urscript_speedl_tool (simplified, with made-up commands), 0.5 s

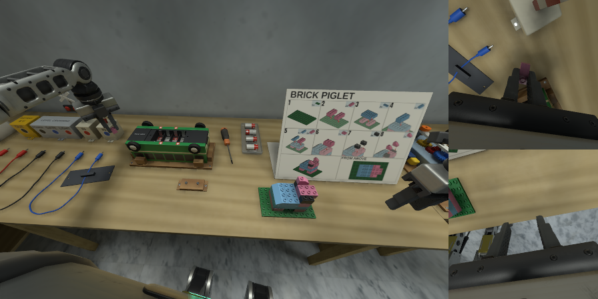R 417 335 146, 0 100 0, 100 0 -3, 46. L -436 363 462, -5 100 5, 71 0 70, 15. Base. Head 12 46. Camera 466, 0 72 69, 100 0 0

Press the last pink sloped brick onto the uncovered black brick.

right: speedl(in_tool([0.000, 0.000, 0.000, 0.00, 0.00, 0.00]), a=5)
right: rq_move(149)
left: speedl(in_tool([-0.169, 0.050, -0.107, -0.05, 0.01, 0.74]), a=5)
left: rq_move(255)
set_base([0.000, 0.000, 0.000])
set_head([0.00, 0.00])
